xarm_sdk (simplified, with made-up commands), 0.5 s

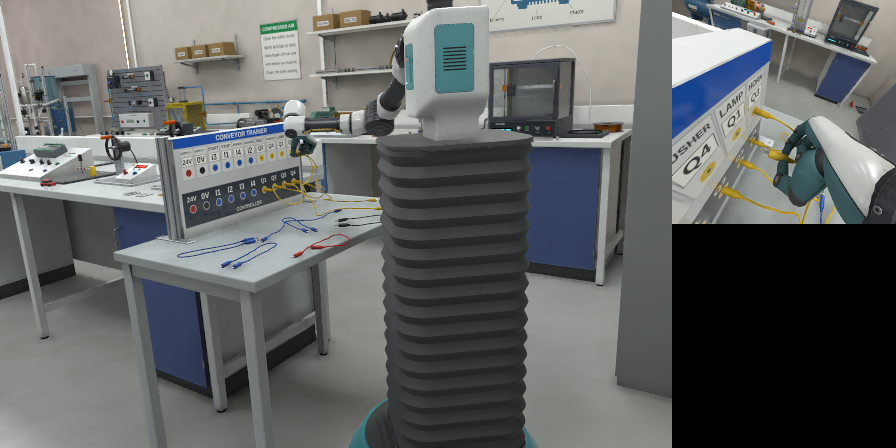R 358 -721 982, 29 -24 -93, -65 -76 0, 1, tips 18 35 106, 18 56 108, 7 45 63, -10 43 55, -22 42 50. Base. Camera 373 1421 1256, -7 -97 -25, -99 8 -6
arm.set_servo_cartesian([358.1, -721.4, 982.3, -180.0, -22.3, -40.3])
arm.set_gripper_position(7)
arm.move_thumb(17.6, 35.0, 106.4)
arm.move_index(18.5, 56.3, 108.4)
arm.move_middle(6.8, 45.1, 62.7)
arm.move_ring(-10.5, 43.0, 55.5)
arm.move_little(-21.9, 41.7, 50.5)
base.move(0.0, 0.0, 0.0)

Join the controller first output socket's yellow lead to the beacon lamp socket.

arm.set_servo_cartesian([376.3, -747.7, 983.2, -180.0, -22.7, -42.2])
arm.set_gripper_position(2)
arm.move_thumb(18.5, 41.5, 103.9)
arm.move_index(19.5, 50.0, 105.7)
arm.move_middle(6.8, 44.3, 63.2)
arm.move_ring(-10.7, 43.2, 55.1)
arm.move_little(-21.5, 41.7, 50.6)
base.move(0.0, -0.1, 0.0)
